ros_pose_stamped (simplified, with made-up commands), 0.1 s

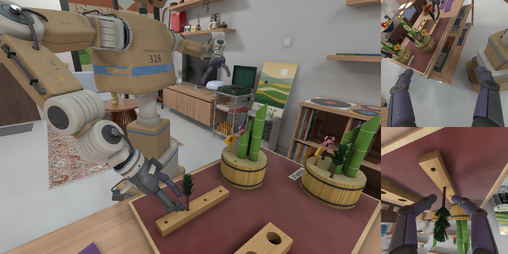R 387 -498 75, 53 36 -77, -57 82 0, 29, tips 0 -23 146, 0 22 147. L 331 141 288, 11 -75 -65, -93 15 -33, 126, tips 0 75 146, 0 -74 147. Base. Camera 525 -825 421, -30 87 -39, 95 33 2
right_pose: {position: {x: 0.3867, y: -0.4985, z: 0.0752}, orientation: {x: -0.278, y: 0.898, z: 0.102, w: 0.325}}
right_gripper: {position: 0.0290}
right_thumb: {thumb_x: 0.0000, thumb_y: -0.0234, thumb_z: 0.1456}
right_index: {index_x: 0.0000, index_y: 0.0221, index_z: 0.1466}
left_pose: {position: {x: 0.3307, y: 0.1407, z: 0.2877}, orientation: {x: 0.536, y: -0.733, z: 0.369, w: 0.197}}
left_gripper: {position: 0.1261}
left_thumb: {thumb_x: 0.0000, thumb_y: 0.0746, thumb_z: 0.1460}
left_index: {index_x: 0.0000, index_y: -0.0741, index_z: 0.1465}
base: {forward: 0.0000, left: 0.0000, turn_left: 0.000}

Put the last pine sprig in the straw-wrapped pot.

right_pose: {position: {x: 0.3984, y: -0.4897, z: 0.0663}, orientation: {x: -0.278, y: 0.898, z: 0.102, w: 0.324}}
right_gripper: {position: 0.0206}
right_thumb: {thumb_x: 0.0000, thumb_y: -0.0194, thumb_z: 0.1455}
right_index: {index_x: 0.0000, index_y: 0.0171, index_z: 0.1466}
left_pose: {position: {x: 0.3309, y: 0.1407, z: 0.2876}, orientation: {x: 0.536, y: -0.732, z: 0.370, w: 0.197}}
